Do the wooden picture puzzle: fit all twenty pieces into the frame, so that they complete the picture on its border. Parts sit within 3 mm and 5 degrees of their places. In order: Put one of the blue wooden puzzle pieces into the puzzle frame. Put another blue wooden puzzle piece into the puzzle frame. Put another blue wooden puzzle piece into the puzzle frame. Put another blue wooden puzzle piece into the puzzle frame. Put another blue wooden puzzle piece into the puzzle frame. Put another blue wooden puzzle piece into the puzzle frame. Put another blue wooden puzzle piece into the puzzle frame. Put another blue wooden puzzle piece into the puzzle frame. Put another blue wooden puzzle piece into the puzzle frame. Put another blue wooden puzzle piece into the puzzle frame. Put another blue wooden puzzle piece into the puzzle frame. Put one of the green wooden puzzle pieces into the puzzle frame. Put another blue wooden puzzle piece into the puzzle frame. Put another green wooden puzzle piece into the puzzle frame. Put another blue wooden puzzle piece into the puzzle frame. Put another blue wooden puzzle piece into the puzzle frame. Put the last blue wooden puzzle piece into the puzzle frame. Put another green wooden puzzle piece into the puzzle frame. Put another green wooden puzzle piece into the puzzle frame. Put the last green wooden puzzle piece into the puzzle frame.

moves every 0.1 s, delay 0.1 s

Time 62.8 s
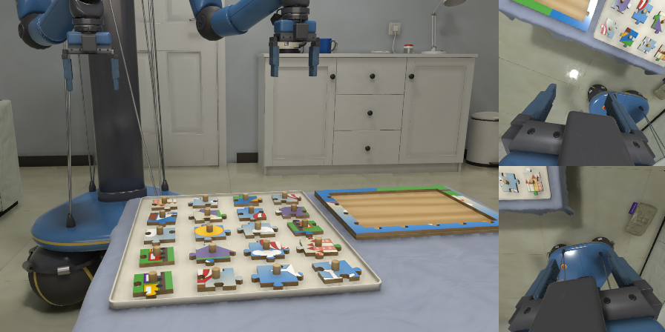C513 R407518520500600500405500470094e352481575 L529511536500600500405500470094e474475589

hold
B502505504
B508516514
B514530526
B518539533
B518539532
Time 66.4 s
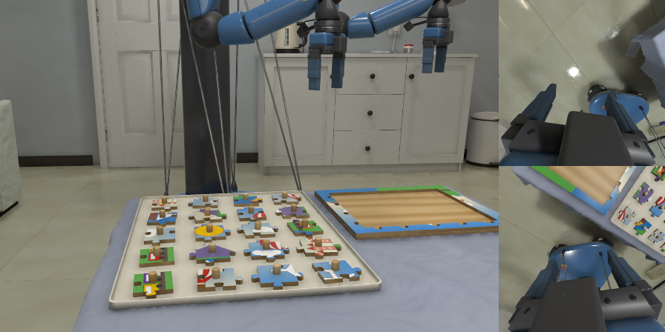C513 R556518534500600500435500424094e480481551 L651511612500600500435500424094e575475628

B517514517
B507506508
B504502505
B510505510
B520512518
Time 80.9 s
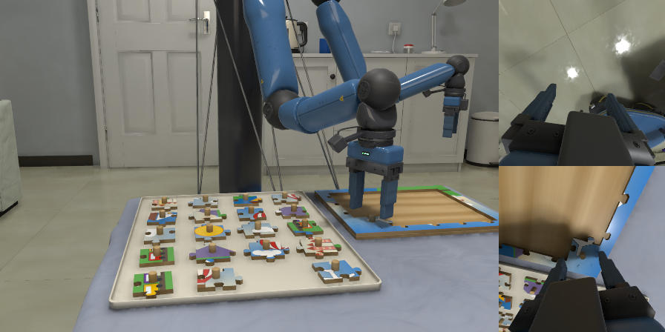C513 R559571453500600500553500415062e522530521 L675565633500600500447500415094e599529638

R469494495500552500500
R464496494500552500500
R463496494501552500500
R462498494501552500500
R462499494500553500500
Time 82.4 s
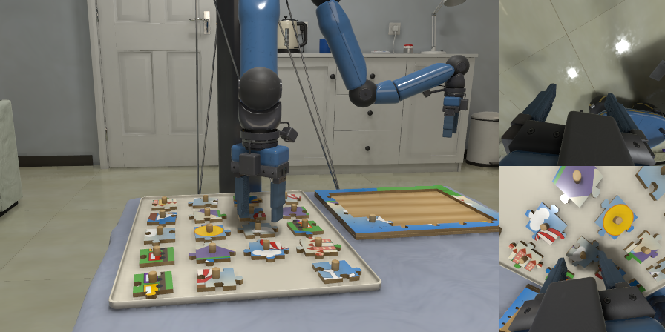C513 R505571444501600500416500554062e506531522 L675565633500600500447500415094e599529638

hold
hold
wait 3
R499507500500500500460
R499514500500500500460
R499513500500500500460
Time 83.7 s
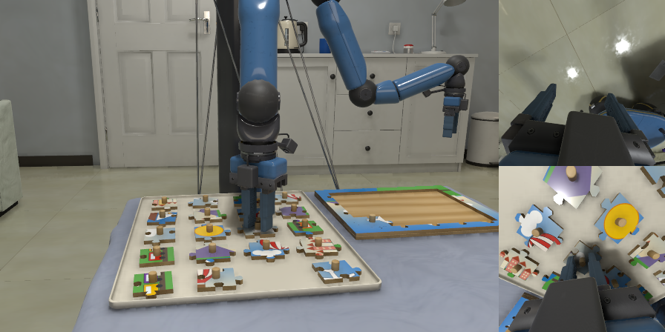C513 R505576444500600500416500554021e506532523 L675565633500600500447500415094e599529638

hold
hold
hold
hold
R500491500500492500500
R501484501500481500500
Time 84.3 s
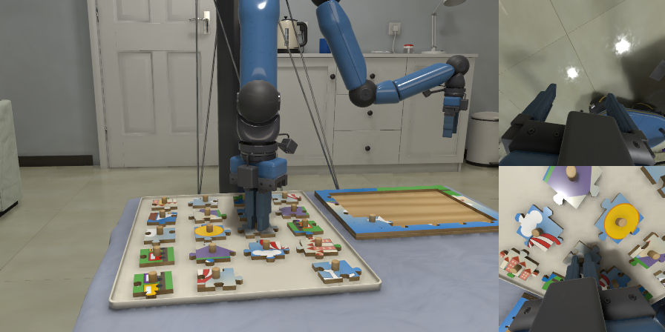C513 R505576444500600501415500552010e506532522 L675565633500600500447500415094e599529638

R506483503500468500500
R512484505500457500500
R521489509500451500500
R530493512500447500500
R535496515500446500500
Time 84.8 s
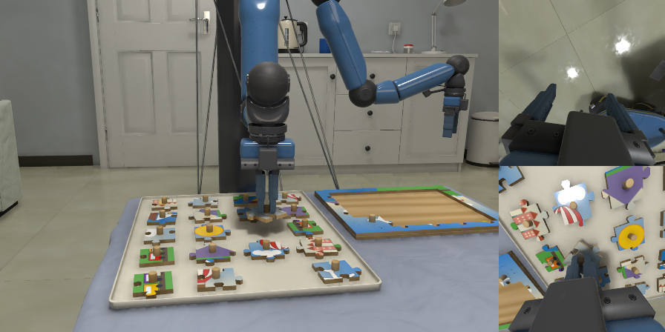C513 R513568447500600500402500480010e509532524 L675565633500600500447500415094e599529638

R536497515500447500500
R536498515499447500500
R537498515499446500500
R537499515500447500500
R536501516501447500500
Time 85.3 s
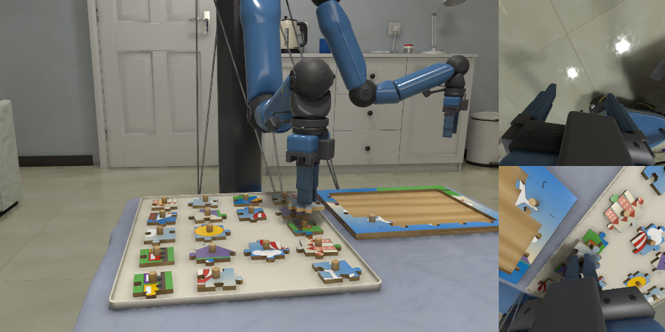C513 R533566456500600499467498405010e513533530 L675565633500600500447500415094e599529638

R536502516501447500500
R536503515501447500500
R535504514501449500500
R532504513501453499500
R524504511500464499500
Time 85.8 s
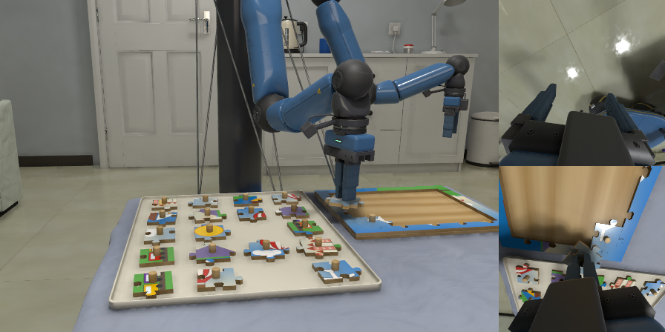C513 R553568464499600500562501422010e517533531 L675565633500600500447500415094e599529638

R516504507500476499500
R508502503500488500500
hold
hold
hold
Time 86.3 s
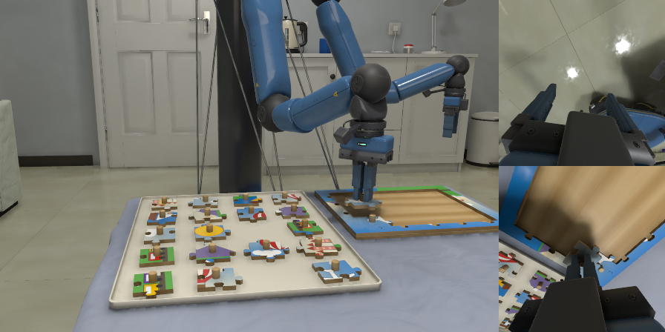C513 R559570466500600500583500444010e518533531 L675565633500600500447500415094e599529638

hold
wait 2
R500505500
R500510500
R500510501
R500507500
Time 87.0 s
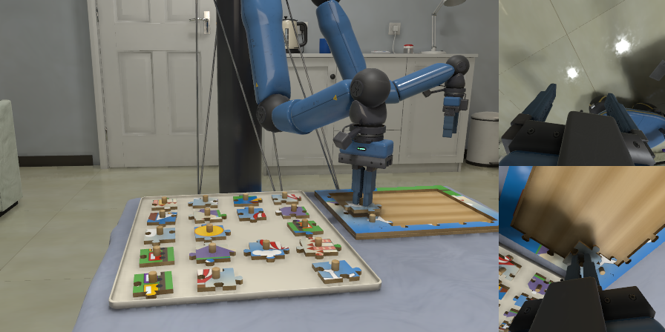C513 R559573467500600500583500444010e518533532 L675565633500600500447500415094e599529638

R500505500
R500503500
hold
hold
hold
R500502500
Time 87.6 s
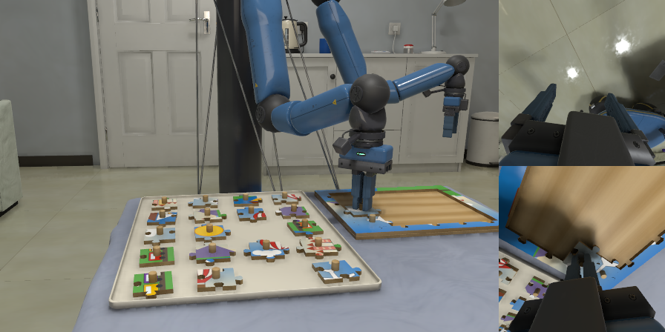C513 R559575467500600500583500444010e517533532 L675565633500600500447500415094e599529638

R500505500
R500504500500499500500
hold
hold
R500500500500500500510
hold
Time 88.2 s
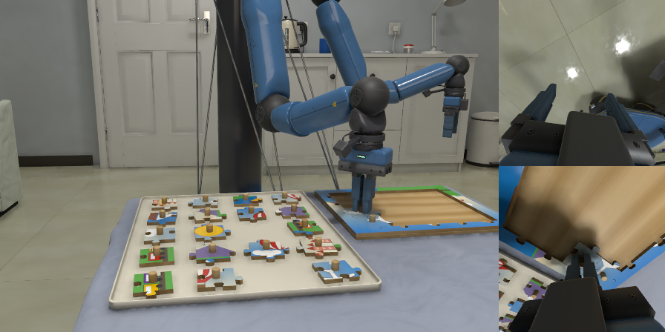C513 R559576467500600500583500445010e517533533 L675565633500600500447500415094e599529638

hold
hold
hold
hold
R499494500500500500540
R499488499500500500540
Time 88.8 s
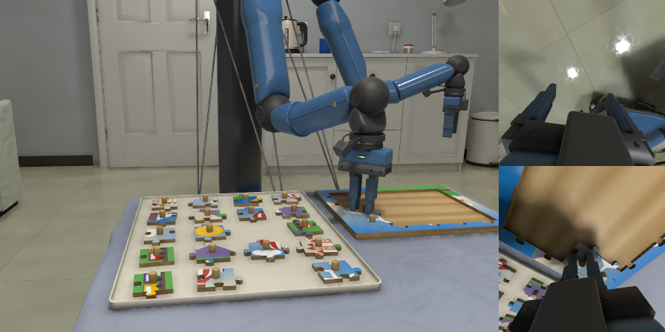C513 R559575467500600500583500445034e517533533 L675565633500600500447500415094e599529638

R496485490500499500527
R492486478500497500500
R485490463500495500500
R480493449500494500500
R477495441500493500500
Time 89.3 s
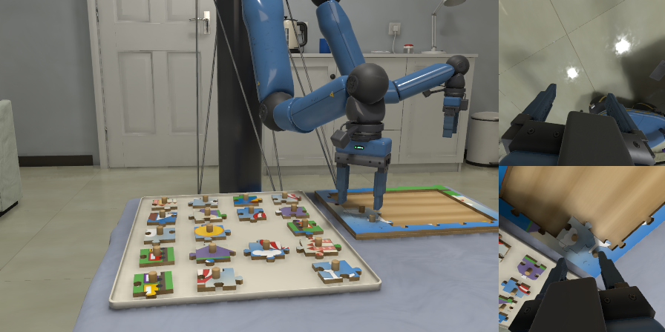C513 R553569451500600500587500450061e520530521 L675565633500600500447500415094e599529638

R476497439500493500500
R475499438500493500500
R475501438499492500500
R477503440499492500500
R479505445499493500500
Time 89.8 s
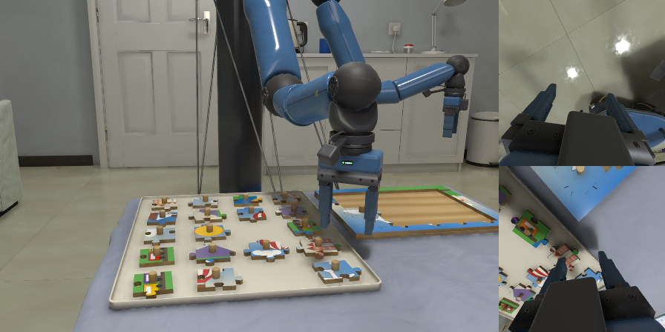C513 R539569417500600501593500464061e520516494 L675565633500600500447500415094e599529638

R483505458499495500500
R489504472499497500500
R495502486
hold
hold
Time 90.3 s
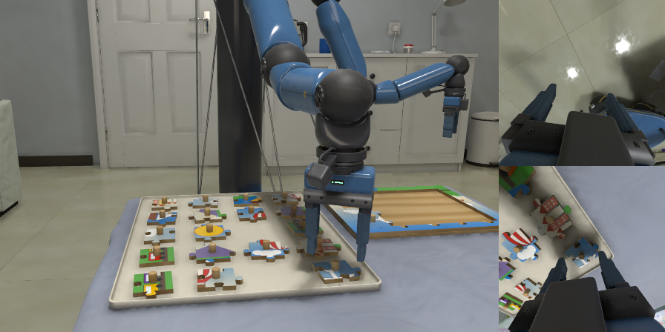C513 R534571403500600501595500468061e519504481 L675565633500600500447500415094e599529638

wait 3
R500500500
hold
hold
R500508500500500500460
R499515501500500500460
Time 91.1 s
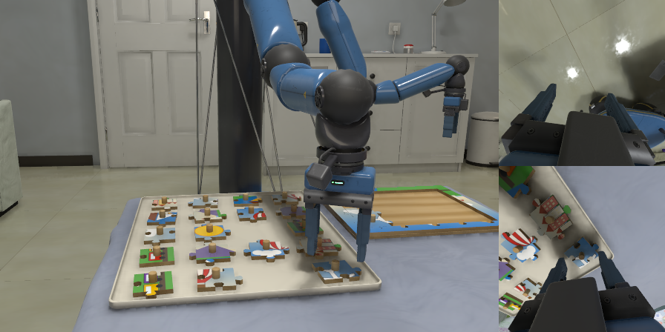C513 R534571403500600500595500468061e519504481 L675565633500600500447500415094e599529638

R499512501500500500460
R500507500
R500503500500500500460
R500500500500500500467
hold
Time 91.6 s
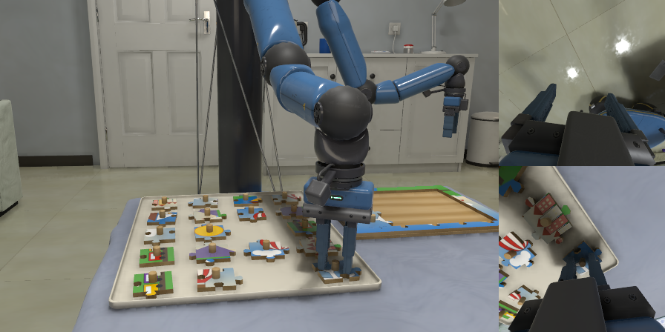C513 R534576404500600501595500468021e519503481 L675565633500600500447500415094e599529638

hold
hold
hold
hold
R500492500499506500500
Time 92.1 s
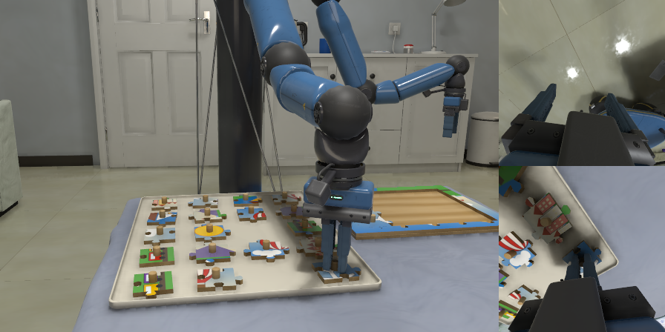C513 R534576404500600500595500468010e519503481 L675565633500600500447500415094e599529638

R501484501499513500500
R506481508500522500500
R514483518501531500500
R524488531501536500500
R533493541501537500500
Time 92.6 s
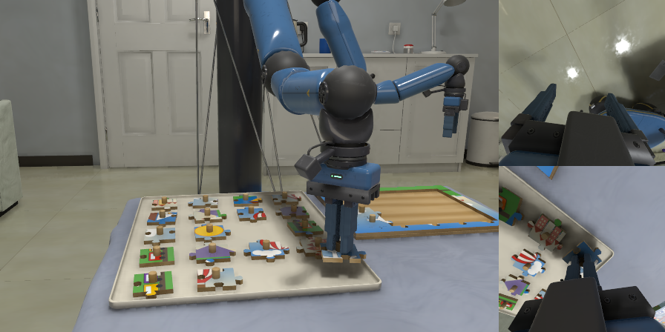C513 R537569407500600500579500439010e520509486 L675565633500600500447500415094e599529638

R538496548500538500500
R540498551500538500500
R540500551501538500500
R540502551501538499500
R539505549501536499500
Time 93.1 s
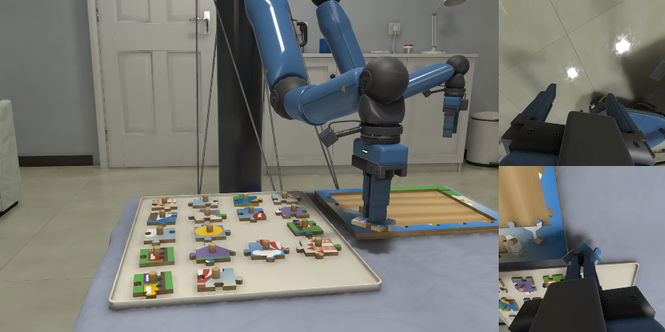C513 R557566433500600499518499402010e526522505 L675565633500600500447500415094e599529638

R536506545501534500500
R528506535501526500500
R518505523500517499500
R508503511500509499500
R503501503
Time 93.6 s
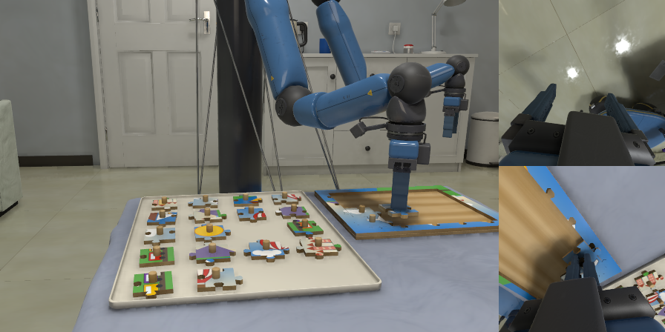C513 R574569455500600499463500407010e528528519 L675565633500600500447500415094e599529638

hold
hold
hold
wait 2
R499505500
R499509500
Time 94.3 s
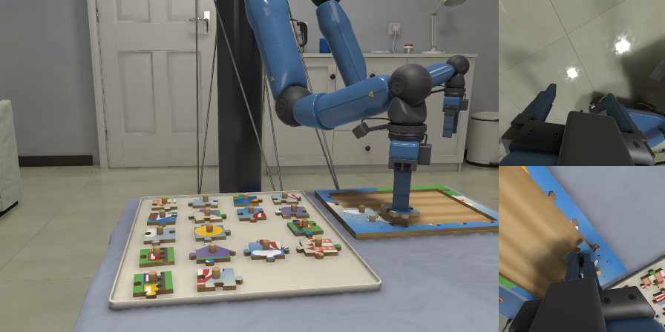C513 R575570455500600500462500407010e528528519 L675565633500600500447500415094e599529638

R500509500
R500507500
R500505500500499500500
R500504500
hold
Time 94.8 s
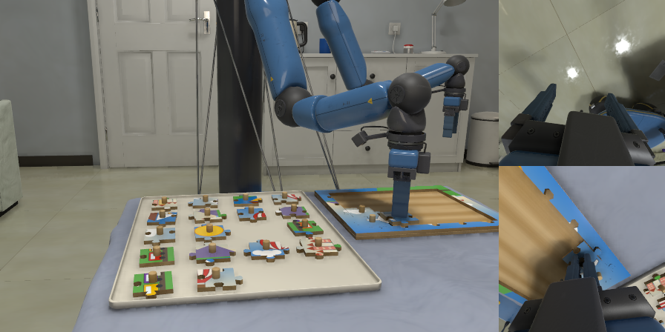C513 R574574455500600500463500407010e528528519 L675565633500600500447500415094e599529638

hold
hold
R500502500
R500505500500501500500
hold
hold
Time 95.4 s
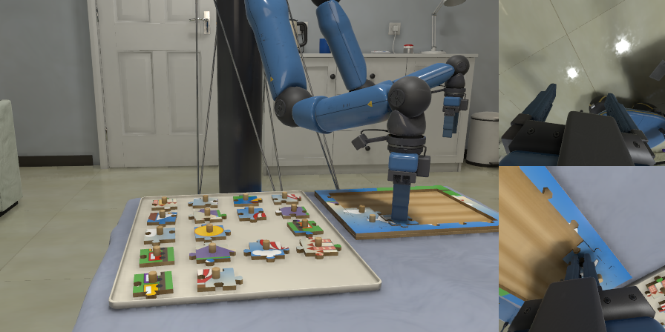C513 R574576455500600500462500407010e528528519 L675565633500600500447500415094e599529638

hold
R500500500500500500510
hold
hold
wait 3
R500494500500500500540
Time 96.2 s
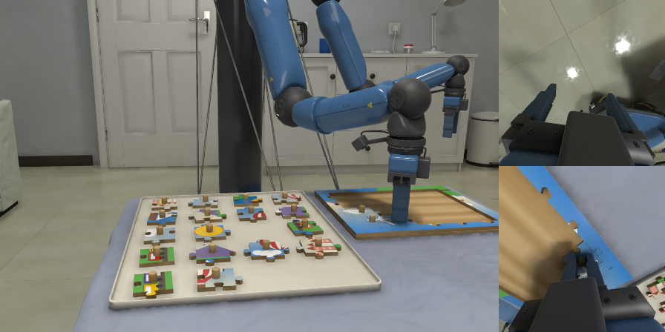C513 R574576455500600500462500407020e528528519 L675565633500600500447500415094e599529638

R498488501500500500540
R491486502500501500527
R481488504500502500500
R467491508500503500500
R455494511500505500500
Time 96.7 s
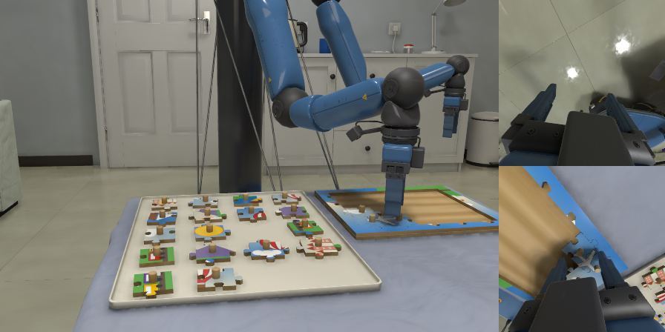C513 R570571456500600500461500408060e526529521 L675565633500600500447500415094e599529638

R447496513500506500500
R443497514500505501500
R442498515500505501500
R442498515499506500500
R441499516499506500500
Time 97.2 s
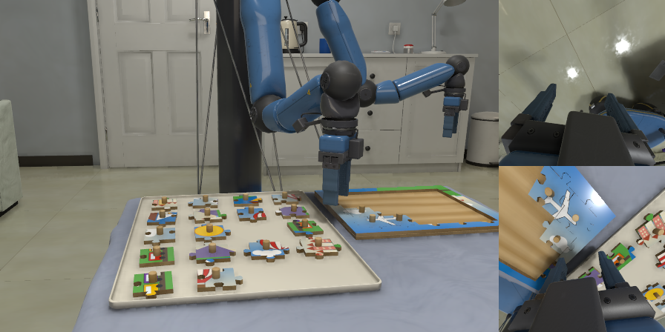C513 R541568463500600499452500412061e513534534 L675565633500600500447500415094e599529638

R440500517499506501500
R440501518500506501500
R440502519500505501500
R440503521501506501500
R440503522502506501500
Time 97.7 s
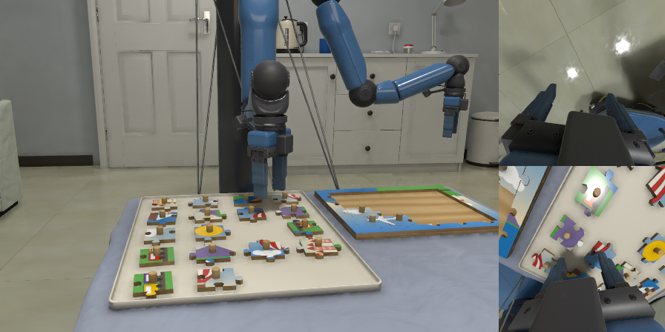C513 R508568473501600498443499418061e507536550 L675565633500600500447500415094e599529638

R443504521502505501500
R448505520501505501500
R461505516501504501500
R474504510501503501500
R486502505
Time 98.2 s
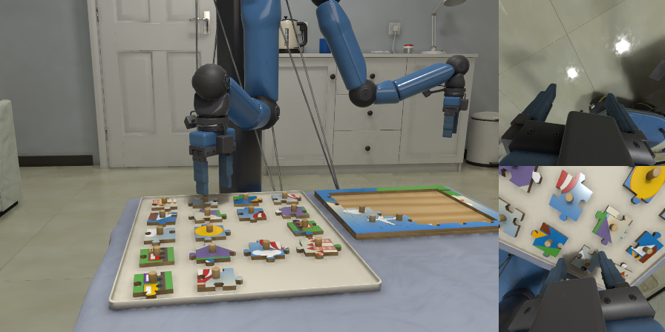C513 R480570484501600500435501424061e509535555 L675565633500600500447500415094e599529638

hold
R500500500500500501500
R500500499
hold
hold
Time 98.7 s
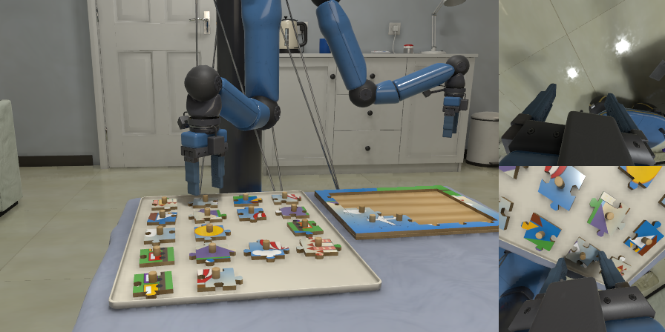C513 R477571485500600500434500425061e509535554 L675565633500600500447500415094e599529638

R500500500
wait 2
R500508500500500500460
R499515500500500500460
R499512500500500500460
R500507500
R500503500500500500460
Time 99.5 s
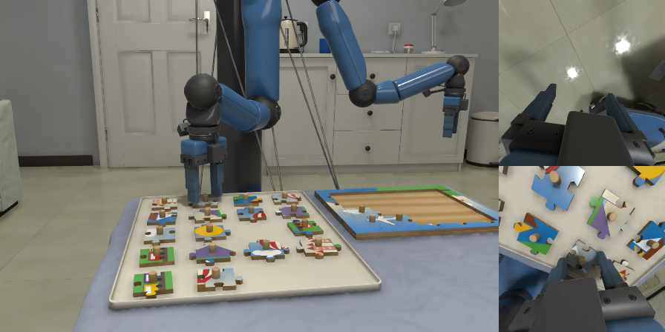C513 R476576485500600500434500425045e510535555 L675565633500600500447500415094e599529638

R500501500500500500463
hold
hold
hold
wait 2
R500492500500495500500
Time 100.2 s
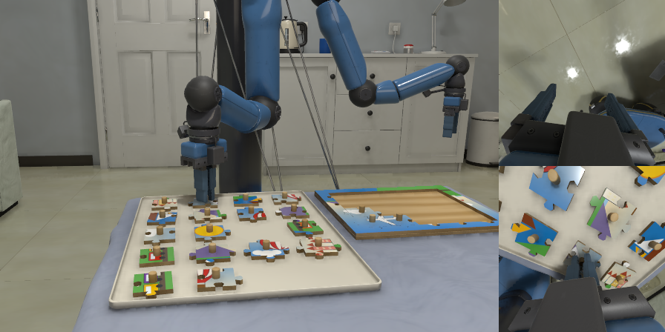C513 R477576485500600500434500425010e510535556 L675565633500600500447500415094e599529638

R502484499500490500500
R509482495499483500500
R520484491498477500500
R537489485498474501500
R553493480499473501500
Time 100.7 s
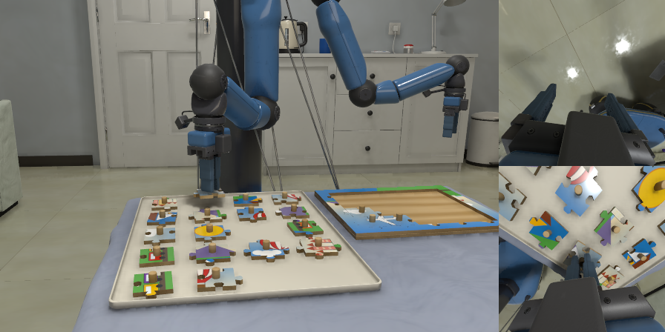C513 R481569483500600499455499411010e509535555 L675565633500600500447500415094e599529638

R563495479499472500500
R568497481498472499500
R570498484499472499500
R571499486500472499500
R571500489500472499500
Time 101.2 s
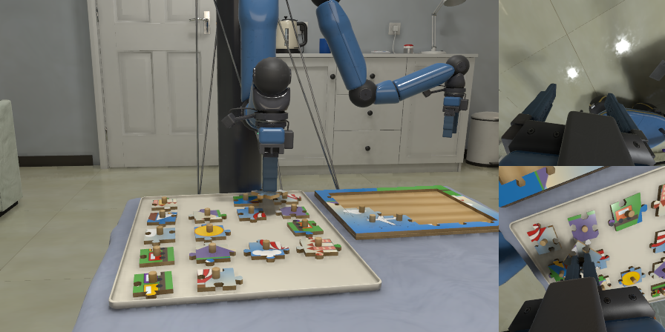C513 R515567473499600496507496400010e507536549 L675565633500600500447500415094e599529638

R570501492501472499500
R567502495502472500500
R565503497503472500500
R560504498502473500500
R553504499501476500500
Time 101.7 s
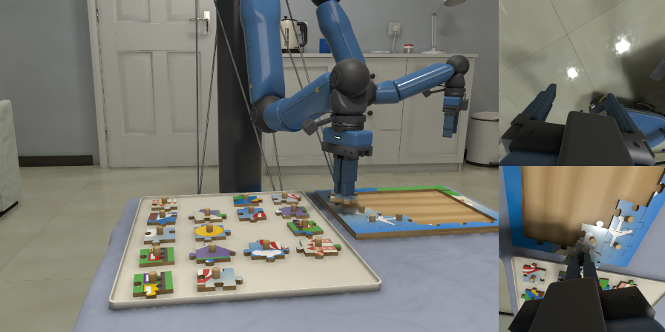C513 R557568469500600499562500422010e518533532 L675565633500600500447500415094e599529638

R540504500500482500500
R526504500500488499500
R512502499500494499500
R503500499
hold
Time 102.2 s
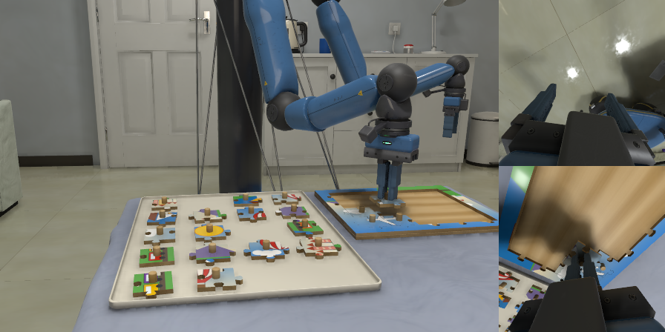C513 R572569468500600500580500440010e524532528 L675565633500600500447500415094e599529638

R500500500
hold
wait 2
R500505500
R500510500
R500510500
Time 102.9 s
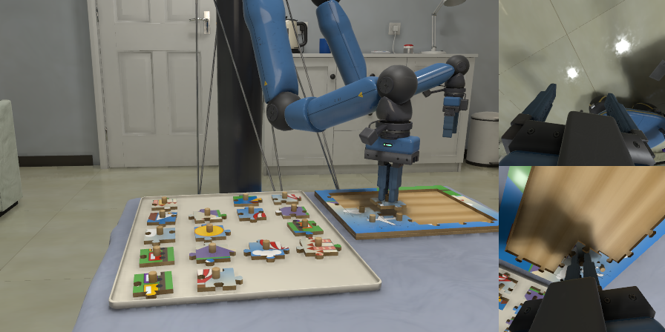C513 R573572468500600500580500440010e523532529 L675565633500600500447500415094e599529638

R500507500
R500505501
R499503501
R500501500
hold
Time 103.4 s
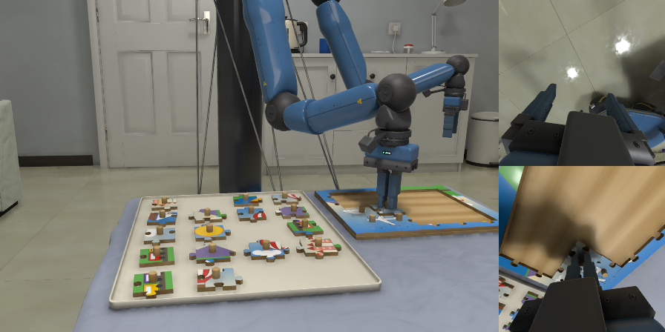C513 R573574469500600500580500440010e523532529 L675565633500600500447500415094e599529638

R500500500
hold
hold
R500502500
R500505500
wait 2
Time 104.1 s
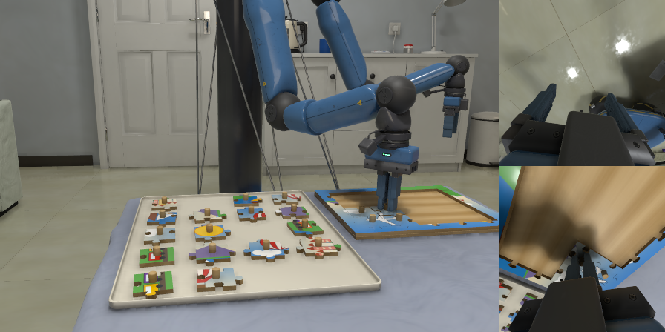C513 R573576469500600500580500440010e523532529 L675565633500600500447500415094e599529638

R500501500500500500510
hold
hold
hold
hold
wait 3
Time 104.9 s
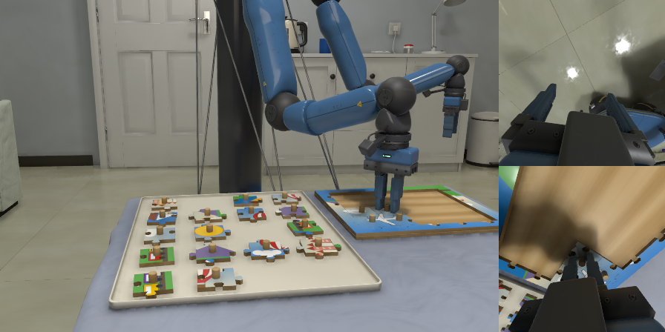C513 R573576469500600500580500440020e523532529 L675565633500600500447500415094e599529638

R499499500
hold
hold
hold
R500494500500500500540
R499488499500500500540
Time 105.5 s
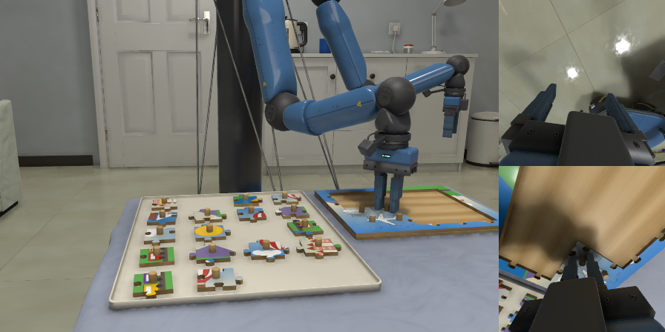C513 R572575469500600500580500440020e523532529 L675565633500600500447500415094e599529638

R492485494500500500540
R482487487500500500540
R469490477500501500530
R458494470
R452496465500501500500
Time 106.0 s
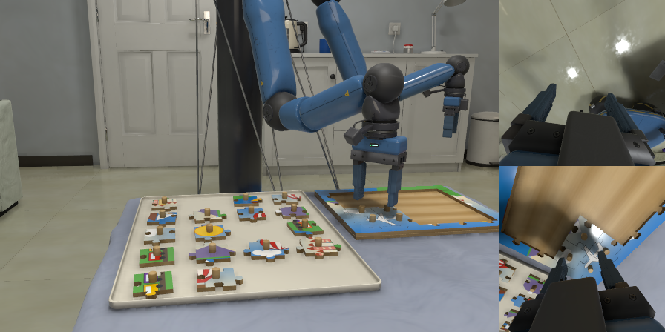C513 R562569461500600500579500439062e521532527 L675565633500600500447500415094e599529638

R450496463500501500500
R449498463500501500500
R448500463500501501500
R448501462500502501500
R448502462
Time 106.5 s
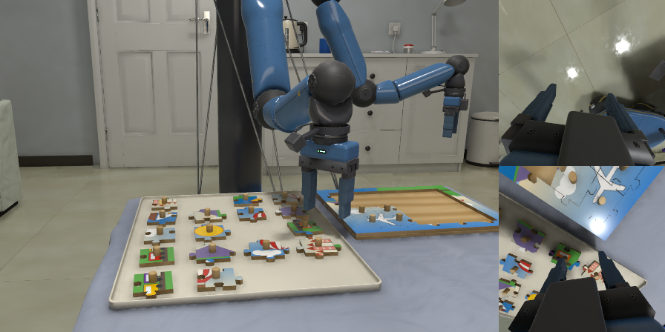C513 R531568438500600501578500437062e514528514 L675565633500600500447500415094e599529638

R450504464499501501500
R455504467499501501500
R466504475499501500500
R477504483
R489502491
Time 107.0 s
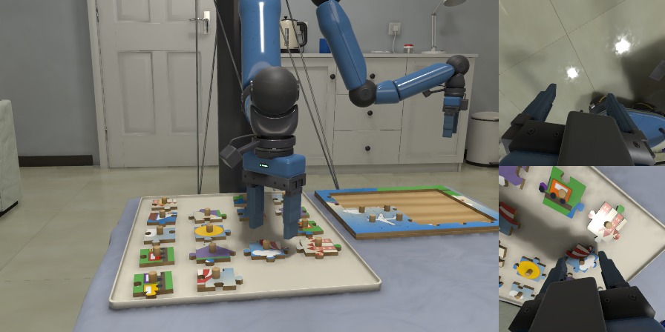C513 R509571423501600500577500436062e507523502 L675565633500600500447500415094e599529638

R497500497
hold
hold
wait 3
R500508501500500500460
R500515501500500500460
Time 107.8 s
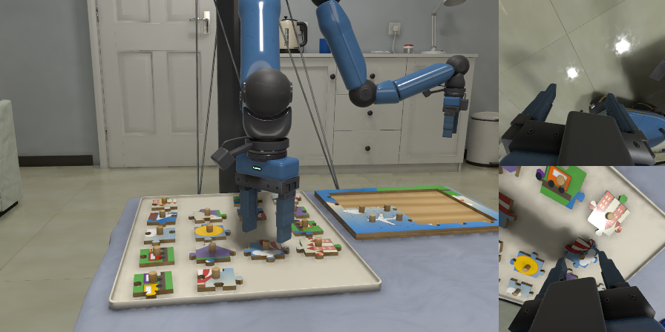C513 R508571422500600500577500436062e507522502 L675565633500600500447500415094e599529638

R500513500500500500460
R500507500
hold
hold
R500500500
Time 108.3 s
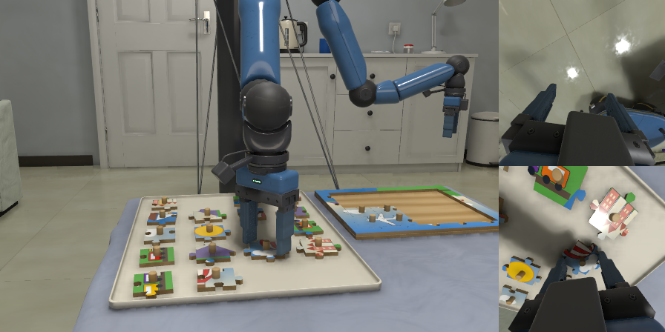C513 R508576422500600500577500436062e507523502 L675565633500600500447500415094e599529638

hold
R500500500500500500460
R500500500500500500460
R500500500500500500472
hold
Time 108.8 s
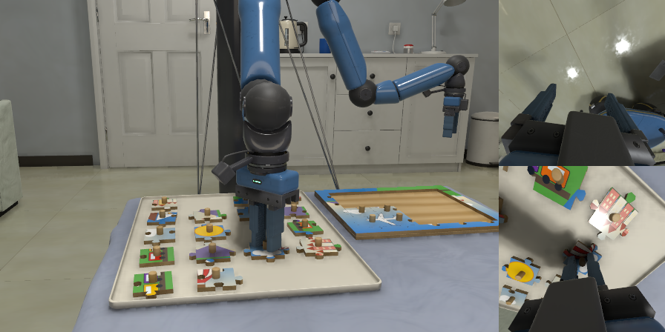C513 R508576422500600500577500436012e507523502 L675565633500600500447500415094e599529638

hold
hold
R500491500
R501483501
R508482504
